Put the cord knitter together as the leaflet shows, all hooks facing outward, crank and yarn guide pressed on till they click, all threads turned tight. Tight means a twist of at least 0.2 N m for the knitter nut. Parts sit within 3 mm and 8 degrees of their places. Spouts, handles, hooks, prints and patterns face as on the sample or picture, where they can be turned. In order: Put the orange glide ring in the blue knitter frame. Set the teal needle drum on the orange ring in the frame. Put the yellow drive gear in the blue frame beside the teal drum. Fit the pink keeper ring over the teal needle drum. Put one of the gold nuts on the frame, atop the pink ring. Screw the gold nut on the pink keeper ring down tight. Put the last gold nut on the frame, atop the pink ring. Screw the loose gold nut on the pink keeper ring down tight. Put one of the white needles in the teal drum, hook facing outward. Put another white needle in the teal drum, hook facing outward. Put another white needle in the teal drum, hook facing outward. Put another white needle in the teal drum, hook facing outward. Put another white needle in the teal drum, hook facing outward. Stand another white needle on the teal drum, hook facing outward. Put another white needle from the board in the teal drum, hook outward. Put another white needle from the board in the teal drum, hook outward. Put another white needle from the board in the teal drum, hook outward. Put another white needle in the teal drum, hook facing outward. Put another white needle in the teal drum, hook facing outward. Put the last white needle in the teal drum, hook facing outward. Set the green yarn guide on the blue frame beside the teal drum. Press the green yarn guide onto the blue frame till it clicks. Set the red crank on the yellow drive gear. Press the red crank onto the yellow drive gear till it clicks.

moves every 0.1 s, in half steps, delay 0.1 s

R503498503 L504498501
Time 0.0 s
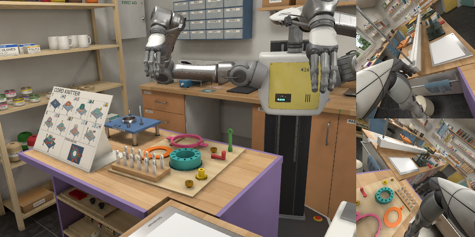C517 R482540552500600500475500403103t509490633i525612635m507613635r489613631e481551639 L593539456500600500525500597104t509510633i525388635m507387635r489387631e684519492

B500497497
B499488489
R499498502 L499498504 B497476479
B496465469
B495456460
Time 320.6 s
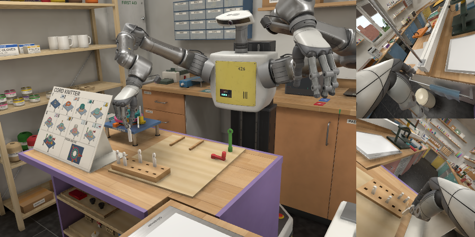C517 R452584528497600496445495417000t517541633i518558635m507549568r489547560e446507632 L582539442500600500485500599104t509510633i525388635m506387635r489387631e650525508

R532450630500480500500t501511496e484484627
R521450634501480499500t501511496e487496638
R508450633501482499500t501511496
R497448633501482499500t501511496
R484452635501480499500t501511496
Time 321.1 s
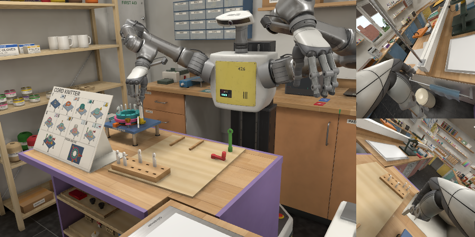C517 R459570561497600493460493409000t517541633i518558635m507549568r489547560e443503669 L582538442500600500485500599104t509510633i525388635m507387635r489387631e650525508

R473456633501480499500t501511497
R467476622503482500500t501511497
R464504603503484500500t501511496
R468534576501488499500t501511496
R476556549501492499500t501511496
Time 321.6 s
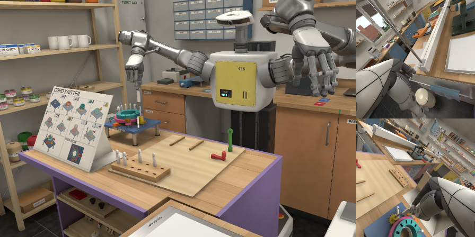C517 R452563593498600493475492403000t517541634i518558635m507549568r489547560e447518707 L582538442500600500485500599104t509510633i525388635m507387635r489387631e650525508

R487556529t501511496
R496538513t501511496
R502520504t501511496
R501508501t501511496
R501502501t501511496
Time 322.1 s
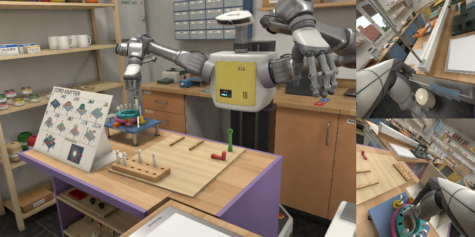C517 R448574601499600493479493402000t517541633i518558635m507549568r489547560e450523715 L582538442500600500485500599104t509510633i525388635m507387635r489387631e649525508

Rt501511496
Rt501511496
Rt501511496
Rt501511496
Rt501511496
Rt501511496
R503498500t501511496
R504498498t501511496
Rt501511496
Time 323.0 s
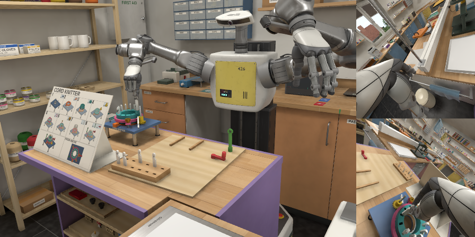C517 R449575600499600493479493403000t517541633i518558635m507549568r489547560e450523715 L582538442500600500485500599104t509510633i525388635m507387635r489387631e650525508

Rt501511496
Rt501511497
R500498503t501511497
R500498506497498500500t501511496
R503500506496494502500t501511496
R504508504t501511496
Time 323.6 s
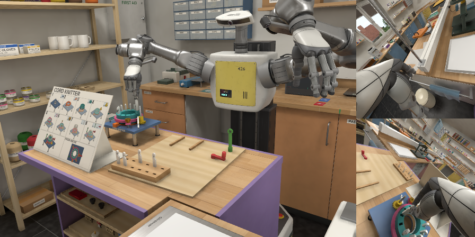C517 R449575600499600493479493402000t517541634i518558635m507549568r489547560e450523715 L582538442500600500485500599104t509510633i525388635m507387635r489387631e649525508

R503514503t501511496e497502497
R501514501t501511496e496500496
R501510501t501511496e496500496
R501504501t501511496e496498496
Rt501511496e496500496
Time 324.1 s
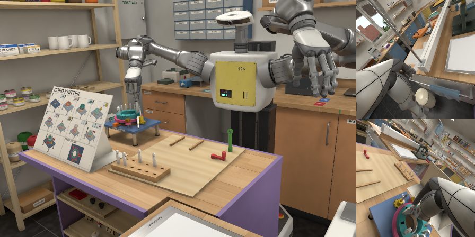C517 R449578601498600492481491402000t517541633i518558635m507549568r489547560e450524716 L582538442500600500485500599104t509510633i525388635m507387635r489387631e649525508

Rt501511496
Rt501511496
R501500501t501511496
R501504501t501511496
R501510501t501511496
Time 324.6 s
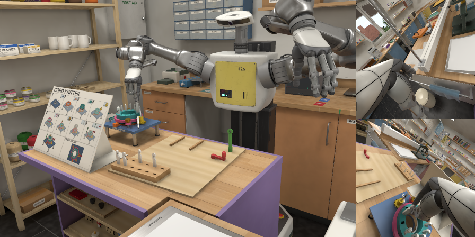C517 R449578601498600492481491402000t517541633i518558635m507549568r489547560e450524716 L582538442500600500485500599104t509510633i525388635m507387635r489387631e649525508

R501518501t501511496
R503524503t501511496
R503528503t501511496
R501528501t501511496
R500520500500502500500t501511496
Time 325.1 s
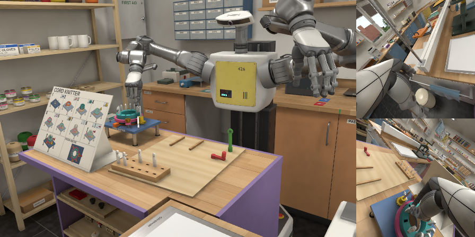C517 R449584601498600492481491402000t517541633i518558635m507549568r489547560e450524715 L582538442500600500485500599104t509510633i525388635m506387635r489387631e649525508

R500510500500506500500t501511496
Rt501511496
Rt501511496
R501498501t501511496
Rt501511496
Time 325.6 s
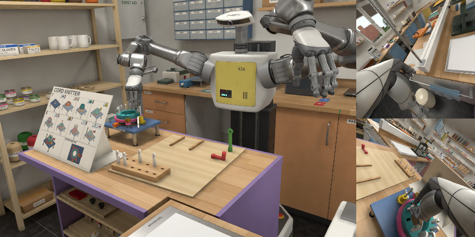C517 R449587600498600492479492403000t517541633i518558635m507549568r489547560e450524714 L582538442500600500485500599104t509510633i525388635m507387635r489387631e649525508

Rt500508497i501492497
Rt500503499i500497499
Rt500499500i500501500
hold
Ri500501500
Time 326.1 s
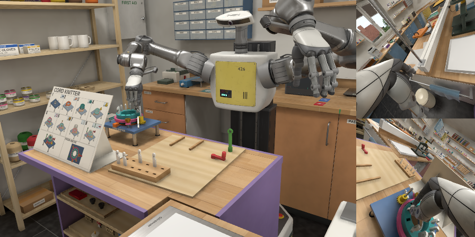C517 R449587600498600492479492403000t517540633i518559635m507549568r489547560e449524714 L582538442500600500485500599104t509510633i525388635m506387635r489387631e649525508

Rt500499500i500501500
Ri500502500
Rt500499500
R501496501t500499500m500500501r500499501
R501484501i499503500m500498504r500498505
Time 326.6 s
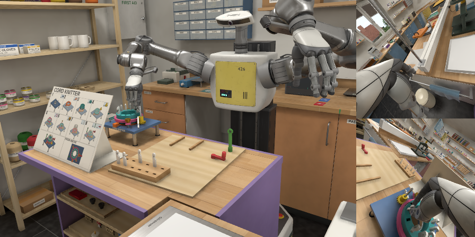C517 R449587600498600492479492403000t517538633i518561635m507549568r489547560e449524714 L582538442500600500485500599104t509510633i525388635m506387635r489387631e649525508

R503468500m500497506r501497507
R507456493t500499501m500500505r501498507
R513454482500502500500m500500504r500499506
R522468458500506500500t500499501
R531486431500510500500i500501500m500500502e471450413
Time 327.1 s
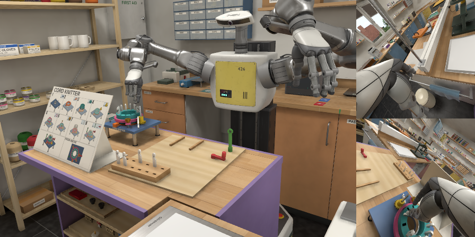C517 R450579599498600492478491403002t516537634i517564635m507547575r490543569e449522713 L582538442500600500485500599104t509510633i525388635m507387635r489387631e649525508

R539500402501512499500m500500502r500500501e467432374
R541506382501514499500m500500502e472426341
R533516373500516500500m500500502
R525524370500518500500m500500502
R510530371500518500500m500500502
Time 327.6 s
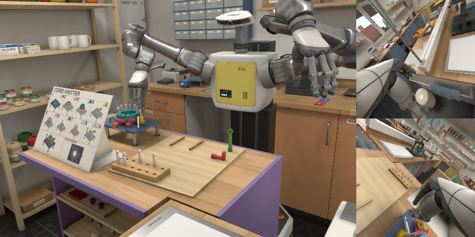C517 R458579572498600494467493406003t516536635i517565635m507547578r489543571e442506679 L582539442501600500485500599104t509510633i525388635m506387635r489387631e649525508

R498534373499518501500
R482538375499518501500e515508354
R468538375500518500500e520520363
R454536376500516500500e520536375
R446536382499516501500
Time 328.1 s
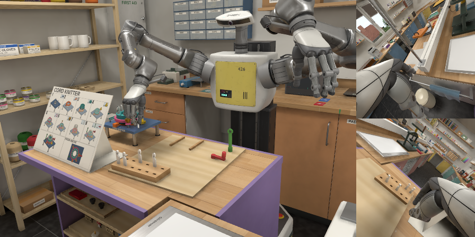C517 R456589537498600496452496413003t516536635i517565635m507547580r489543571e445505638 L582539442500600500485500599104t509510633i525388635m507387635r489387631e650525508

R442534398499516501500
R444530419497512500500
R457522447496508502500
R472514471497506503500
R485504489
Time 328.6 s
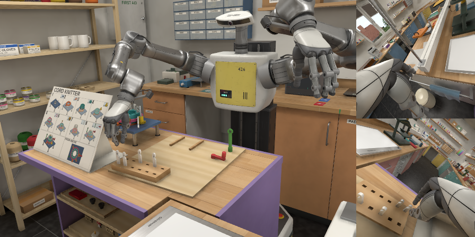C517 R443597511498600497442497419003t516536635i517565635m507547580r489543571e449517616 L582539442500600500485500599104t509510633i525388635m507387635r489387631e650525508

R491500498
hold
hold
hold
hold
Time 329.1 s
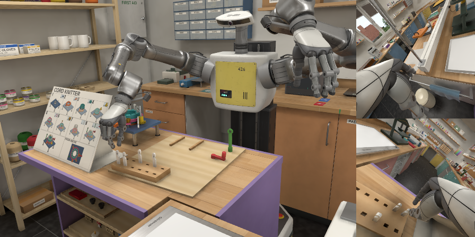C517 R441598509497600497441495420003t516536635i517565635m507547580r489543571e450519614 L582539442500600500485500599104t509510633i525388635m507387635r489387631e650525508

hold
hold
R499498504
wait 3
R499504504
R500512506499500499500
R502520504
R500526503
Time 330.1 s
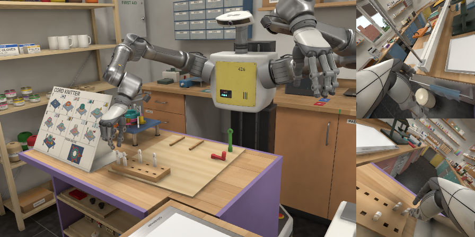C517 R441599509497600496441495420003t516536635i517565635m507547580r489543571e449520614 L582539442500600500485500599104t509510633i525388635m507387635r489387631e650525508

R500524503
R500516503
hold
hold
hold
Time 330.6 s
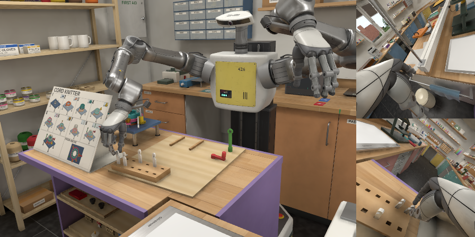C517 R441604509498600496441495420003t516536635i517565635m507547580r489543571e449522613 L582539442500600500485500599104t509510633i525388635m507387635r489387631e650525508

Rt501505500i500498501
Ri500497501
Ri501495500
Rt501505499i501495499
Rt500500499i500498500
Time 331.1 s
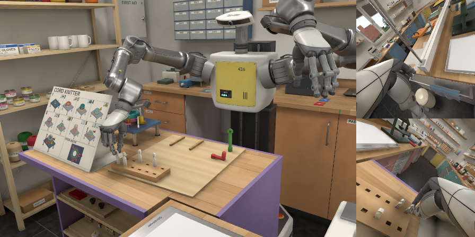C517 R441604509497600496441495420000t517541635i517562636m507547580r489543571e449522613 L582539442500600500485500599104t509510633i525388635m507387635r489387631e650525508

Ri500498500
Rt500499500
Ri500498499
Rt500501500
hold
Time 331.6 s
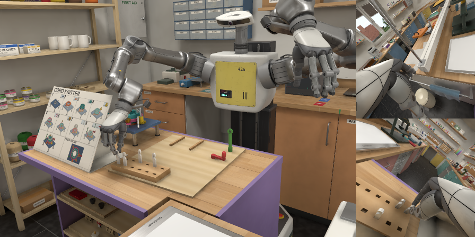C517 R441604509497600496441495420000t517540635i517560636m507547580r489543571e449522613 L582539442500600500485500599104t509510633i525388635m507387635r489387631e650525508

R500496503t500502500
R500488503
R500476503
R500462503
R505452510500504500500t500502499
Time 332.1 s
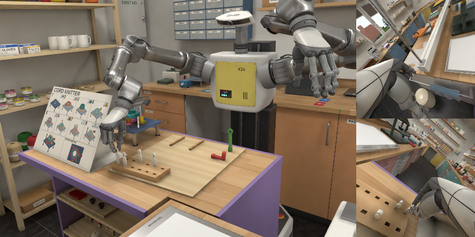C517 R441601509497600496441495420000t517540635i517561636m507547580r489543571e449521614 L582539442500600500485500599104t509510633i525388635m507387635r489387631e650525508

R515448522501508499500
R530448541501518499500i500498499e515448514
R545448566500532500500
R556448590503546500500i500498500
R560448612503558500500i500498500
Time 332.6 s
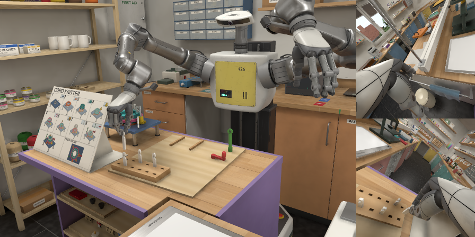C517 R448588520497600496427495432000t517541634i517560635m507547580r489543571e452508619 L582539442500600500485500599104t509510633i525388635m506387635r489387631e650525508

R550448623503566500500t500504499i500496499
R533448626504568501500t501508498i502492497m500500497r500501498e531438531
R516450624506568500500i501493497r500500497e527446533
R499450622506568500500t501507498i501495498m500500496r500500497
R479454620504568501500t500505499m500500497r500500497
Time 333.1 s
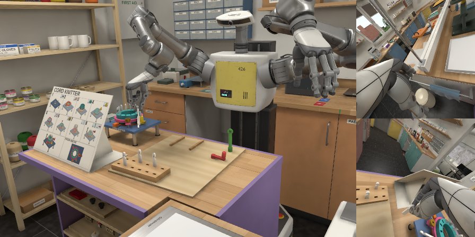C517 R458574551496600498401496485000t517542634i518560635m507547577r489544569e459489630 L582539442500600500485500599104t509510633i525388635m507387635r489387631e650525508

R461464616504568501500t500505498m500500497r500500497
R442484613504568501500t501506498i501494498m500500497r500500497
R425508611504568501500i501495498m500500497r500501498e478512542
R416522600503562503500t501507498i501493498m500501498r500501498e475520536
R417528584503554503500t501508497i501492497m500501497r500501498e473526529
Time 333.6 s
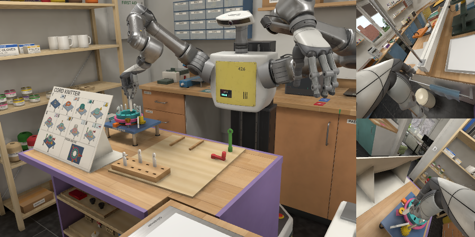C517 R444570581495600502411495545000t517542634i518560635m507547572r489544564e456486646 L582539442500600500485500599104t509510633i525388635m507387635r489387631e650525508

R433526564503540503500t501510497i502490497r500501498
R458518540503526503500t501509497m500500497r500501498
R477508522501514501500t501509497m500500498r500501498
R491502510t501508498i501491497r500501498
R496500504t501507498i500493497
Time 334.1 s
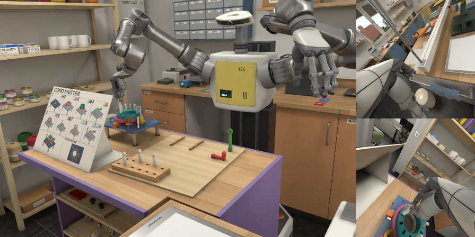C517 R431575593495600505426493567000t517542634i519560635m507548569r489546561e451491652 L582538442500600500485500599104t509510633i525388635m506387635r489387631e650525508

R499500504501500501500t501506499i500494498r500500501
R500500503t501505499i500496499m500500501
Rt500504499m500500503r500499503
Rt500503499i500497499m500499504r500499503
Rt500502499i500497499m500499504r500499503
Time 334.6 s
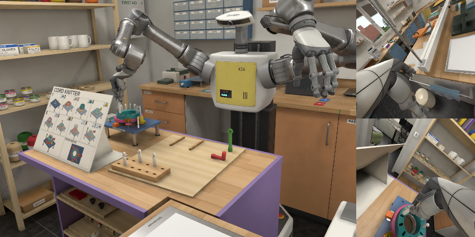C517 R430575593494600505426492567000t517542635i518560636m507548571r489545563e451491652 L582539442500600500485500599104t509510633i525388635m506387635r489387631e650525508

Ri500498499m500499503r500499503
R503498503497496500500t500502499m500500503r500499503
R504500501496492499500m499500503r500499503
R503506503496492499500i501497499
R503512503t501506498i501494498m499500500r500501500e490514499
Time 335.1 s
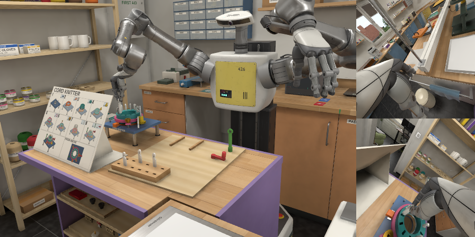C517 R431575593495600503424494564000t517541634i517560635m507547576r489544568e451491653 L582539442500600500485500599104t509510633i525388635m507387635r489387631e650525508

R501514501500498500500t501508498i501492498m500500497r500501497e486520495
R499512501t501510497i501491497e487518493
R500506503t501510497i501490496m501500497r500500497
Rt501508498i501492497m500500497r500501497
Rt501506498i501495498m500500497
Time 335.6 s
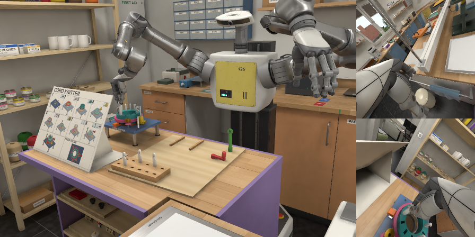C517 R431578593495600503423494563000t517542634i518559635m507547573r489545564e448495654 L582539442500600500485500599104t509510633i525388635m507387635r489387631e650525508

Rt501505499m500501498
Rt501504499i501496499m500501500
Rm500500501r500499501
R500500500r500499502
Rt501503499i500496499m500499502
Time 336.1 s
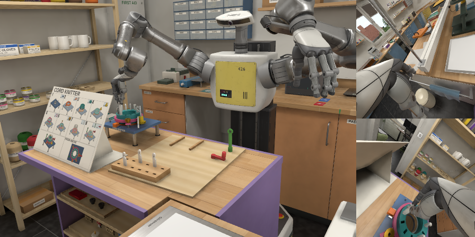C517 R431578593495600503423494563000t517541634i518560636m507548571r489545563e448495654 L582539442500600500485500599104t509510633i525388635m507387635r489387631e650525508

Ri500497499m500500502r500500502
Rt501502499i500498499m500500503r500500502
Rm500500503r500499502
Rr500499502
R500504503t501506498i501494498
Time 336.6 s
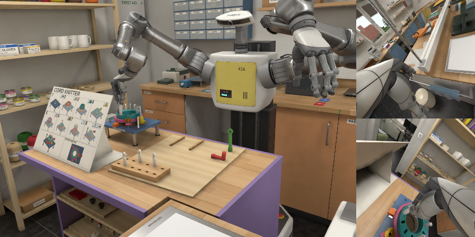C517 R431578593495600503423494563000t517541634i517560635m507547575r489544566e448495654 L582538442500600500485500599104t509510633i525388635m507387635r489387631e650525508

R500512503t501510497i501490496m500500498r500501498
R500522503t501512497i502488496m500500497
R501532501t501512497i502488496m500500497r500501497
R500534503t501512496m500500497r500501497
R500526503500504500500t501509497i502490497m500500497
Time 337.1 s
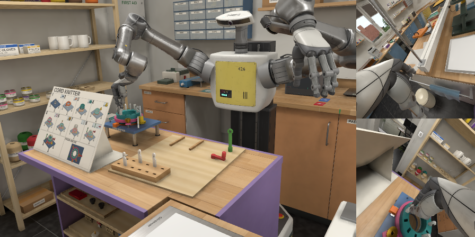C517 R431584593495600503423494563000t517542634i517559635m507547573r489545564e447496652 L582538442500600500485500599104t509510633i525388635m506387635r489387631e650525508

R500516503t501507498i501493498m500500497r500501497
R500506503t501505498i501495498m500501498r500500499
Rt500503499i500496498m500501500r500500501
Ri500497499m500500502r500499503
Rt500502499m500499504r500499503
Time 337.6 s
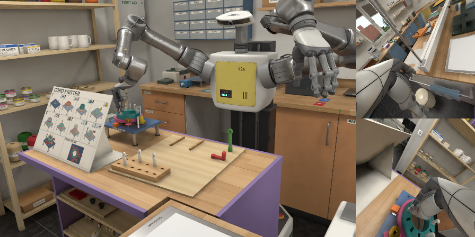C517 R431587593495600503424494565000t517541634i517560635m507548570r489546562e446498650 L582538442500600500485500599104t509510633i525388635m507387635r489387631e650525508

Rt500501500i500498500m500500501r500500501
Rt500501500i500499500m500500498r500501498
Rt500499500i500500499m500500498
Ri500501500m500500498
Ri500502500
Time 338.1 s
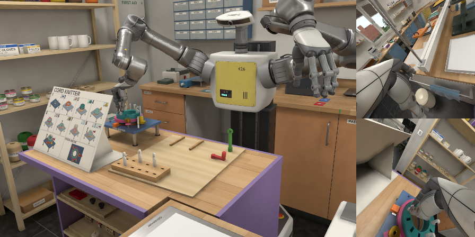C517 R431587593495600503424494565000t517540635i517560635m507548570r489546562e446498650 L582539442500600500485500599104t509510633i525388635m506387635r489387631e650525508

Rt500499500i500502500
Rt500497500i500503500
hold
hold
Ri499503500
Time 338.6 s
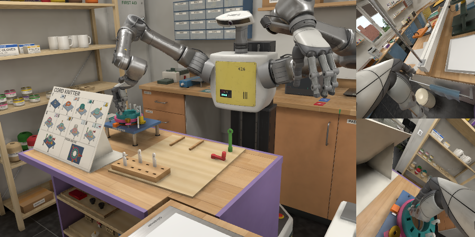C517 R431587593495600503424494565002t516537634i518562635m507548570r489546562e446498650 L582539442500600500485500599104t509510633i525388635m506387635r489387631e650525508

Ri499503500
hold
R500490503i499503501
R500476503
R501470501
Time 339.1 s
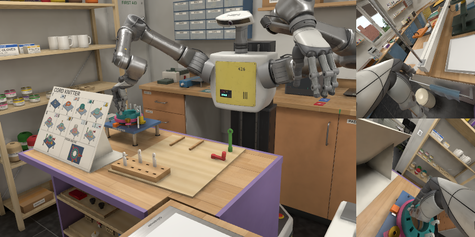C517 R431586593495600503424494565003t516537634i517565635m507548570r489546562e447498650 L582539442500600500485500599104t509510633i525388635m507387635r489387631e650525508

R504474501503498500500t500499500i500500499m500500502r500499501
R507482498508494500500i500499500r500498505
R511492491516488501500m500497505r500499506
R516498485524482500500m500497505r500499506
R522500482532478497500m500498505r500499504
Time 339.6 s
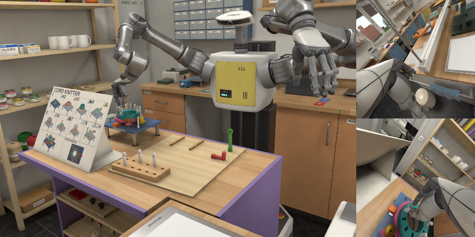C517 R432581592494599512420488559003t516536634i517565636m507546573r489544567e448496649 L582538442500600500485500599104t509510633i525388635m507387635r489387631e650525508

R526500481537476496500r500499503
R527500479537474496500m500500502e528498425
R527502479537474493500m499501502e530500427
R527504479538474491500
R525510479538476489500
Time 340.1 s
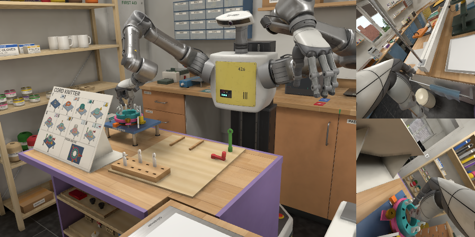C517 R439581587492590543408477532003t516536634i517565636m507545578r489543571e455495631 L582539442500600500485500599104t509510633i525388635m506387635r489387631e650525508

R525520479538478486500m500501501
R525528482538478486500m500501501
R525536482539478484500m500501501
R525540482538480483500m500501501
R525540482536482482500
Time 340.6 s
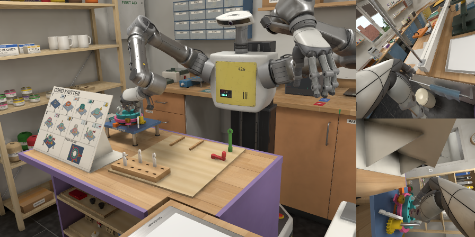C517 R446588582491570571401483504003t516536634i517565636m507547580r489543571e460501613 L582539442500600500485500599104t509510633i525388635m507387635r489387631e650525508

R523538483533484482500
R521536486529488483500
R515528492522492488500
R508518497512494492500
R506510500507496495500
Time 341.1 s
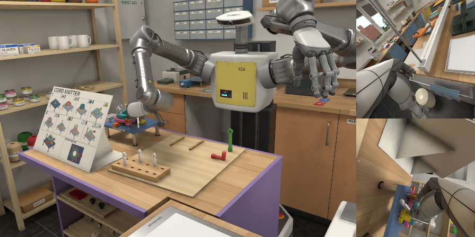C517 R452596578491549587401498490003t516536634i517565636m507547580r489543571e465512600 L582539442500600500485500599104t509510633i525388635m506387635r489387631e650525508

R501504501
hold
hold
hold
R500504503
R500510503
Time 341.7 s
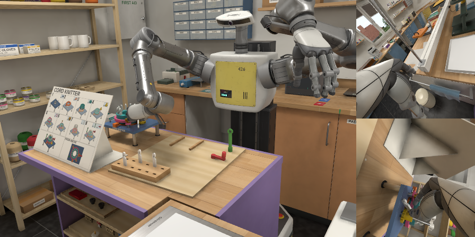C517 R452597578490547587401500489003t516536634i517565636m507547580r489543571e465514599 L582539442500600500485500599104t509510633i525388635m507387635r489387631e650525508

R500518503501500499500
R499522504
R499520504500500500500
R500512503
hold
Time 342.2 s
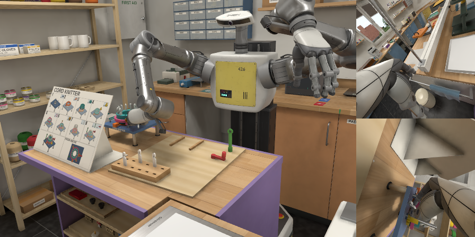C517 R452602578490547588401500489003t516536634i517565636m507547580r489543571e465517597 L582539442500600500485500599104t509510633i525388635m507387635r489387631e650525508

hold
hold
R499500504
hold
R499500504
R499500504
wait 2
Rt500502500i500497500
Rt501505500i501495500
Rt501505499i501495499m500500499
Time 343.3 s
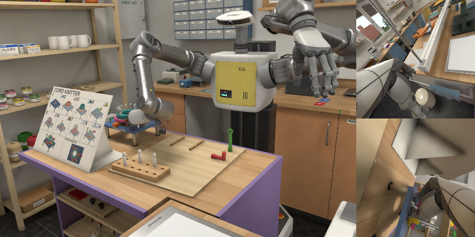C517 R452603578490547588401500489003t516536634i517564636m507547580r489543571e465518597 L582539442500600500485500599104t509510633i525388635m507387635r489387631e650525508

Rt500501500i500498500m500499500
Ri500499500
Rt500505499i501494498m500500499r500500499
Rt501511497i502489496m500500497r500500497
Rt501512496i502488496m500500496
